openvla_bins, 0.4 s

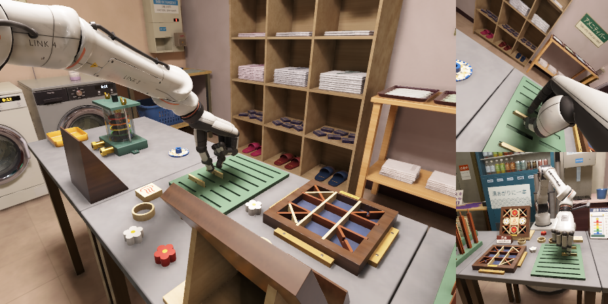R -40 38 835, 3 91 41, 76 -28 58, 1, tips 21 50 177, 22 83 178, 9 62 105, -14 57 94, -30 55 84. Base. Camera 416, -2 -92 -40

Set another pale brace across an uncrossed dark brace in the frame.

128 137 132 128 127 128 0 128 133 128 128 124 127 128 128 128 128 128 128 128 128 128 128 128 128
